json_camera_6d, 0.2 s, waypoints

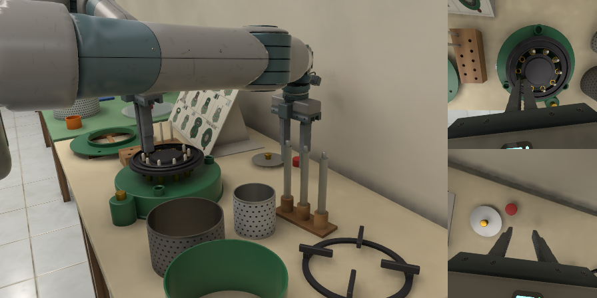R 184 28 1075, 4 93 36, 59 27 -76, 54. L -188 -7 1012, 4 93 37, 59 27 -76, 7. Base. Camera 1274, -5 -93 -37
{"right": {"position": [0.184, 0.028, 1.075], "rotation": [0.806, -0.248, 0.538, 0.590, 0.267, -0.762], "gripper": 0.054}, "left": {"position": [-0.188, -0.007, 1.012], "rotation": [0.807, -0.249, 0.535, 0.589, 0.274, -0.761], "gripper": 0.007}, "base": [0.000, 0.000, 0.000]}

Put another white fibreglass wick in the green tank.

{"right": {"position": [0.184, 0.028, 1.075], "rotation": [0.806, -0.251, 0.537, 0.591, 0.270, -0.760], "gripper": 0.054}, "left": {"position": [-0.188, -0.007, 1.012], "rotation": [0.802, -0.251, 0.541, 0.595, 0.264, -0.759], "gripper": 0.019}, "base": [0.000, 0.000, 0.000]}
